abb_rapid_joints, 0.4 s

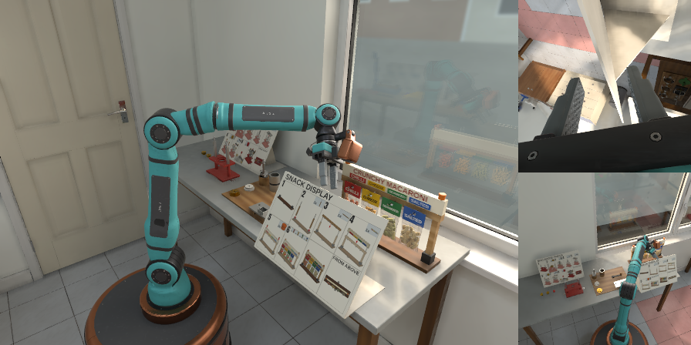R joints 19 3 89 -41 90 44, 600 -345 285, -24 -61 -75, 82 29 -50, 45. Base. Camera 98 -1203 779, 27 87 -42, 95 -31 -2
MoveAbsJ [19.4,2.9,89.3,-41.2,89.6,44.0], vmax, fine, tool0;
g_MoveTo 45.4;
Set_base [0.0,0.0,0.0];

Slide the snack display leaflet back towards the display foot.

MoveAbsJ [20.7,2.2,92.6,-41.3,86.7,44.8], vmax, fine, tool0;
g_MoveTo 39.9;
